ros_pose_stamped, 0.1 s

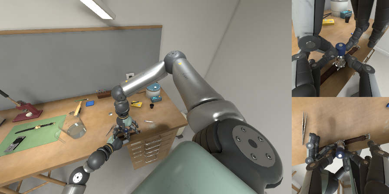R 467 -165 74, -1 5 -100, -55 -83 -4, 17, tips 0 -19 144, 23 76 146, 0 16 146, -23 76 146. L 465 -158 42, 37 -82 -43, -92 -39 -5, 20, tips 0 19 144, 23 -78 145, 0 -18 146, -23 -78 145. Base. Head -39 41. Camera 119 -54 670, 58 -47 -66, -63 -78 0
right_pose: {position: {x: 0.4666, y: -0.1654, z: 0.0737}, orientation: {x: -0.957, y: 0.289, z: 0.009, w: 0.021}}
right_gripper: {position: 0.0172}
right_thumb: {thumb_x: 0.0000, thumb_y: -0.0187, thumb_z: 0.1445}
right_index: {index_x: 0.0230, index_y: 0.0764, index_z: 0.1457}
right_middle: {middle_x: 0.0000, middle_y: 0.0163, middle_z: 0.1462}
right_ring: {ring_x: -0.0230, ring_y: 0.0760, ring_z: 0.1459}
left_pose: {position: {x: 0.4650, y: -0.1579, z: 0.0420}, orientation: {x: 0.699, y: -0.478, z: 0.454, w: 0.277}}
left_gripper: {position: 0.0197}
left_thumb: {thumb_x: 0.0000, thumb_y: 0.0192, thumb_z: 0.1444}
left_index: {index_x: 0.0230, index_y: -0.0781, index_z: 0.1447}
left_middle: {middle_x: 0.0000, middle_y: -0.0183, middle_z: 0.1461}
left_ring: {ring_x: -0.0230, ring_y: -0.0781, ring_z: 0.1447}
base: {forward: 0.0000, left: 0.0000, turn_left: 0.000}
head: {pan: -0.680, tilt: 0.721}

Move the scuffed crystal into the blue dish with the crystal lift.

right_pose: {position: {x: 0.4674, y: -0.1663, z: 0.0743}, orientation: {x: -0.957, y: 0.289, z: 0.010, w: 0.021}}
right_gripper: {position: 0.0021}
right_thumb: {thumb_x: 0.0000, thumb_y: -0.0065, thumb_z: 0.1399}
right_index: {index_x: 0.0230, index_y: 0.0766, index_z: 0.1454}
right_middle: {middle_x: 0.0000, middle_y: -0.0022, middle_z: 0.1387}
right_ring: {ring_x: -0.0230, ring_y: 0.0764, ring_z: 0.1459}
left_pose: {position: {x: 0.4649, y: -0.1583, z: 0.0430}, orientation: {x: 0.700, y: -0.479, z: 0.452, w: 0.277}}
left_gripper: {position: 0.0047}
left_thumb: {thumb_x: 0.0000, thumb_y: -0.0041, thumb_z: 0.1341}
left_index: {index_x: 0.0230, index_y: -0.0780, index_z: 0.1447}
left_middle: {middle_x: 0.0000, middle_y: 0.0185, middle_z: 0.1253}
left_ring: {ring_x: -0.0230, ring_y: -0.0780, ring_z: 0.1447}
base: {forward: 0.0000, left: -0.0001, turn_left: 0.000}
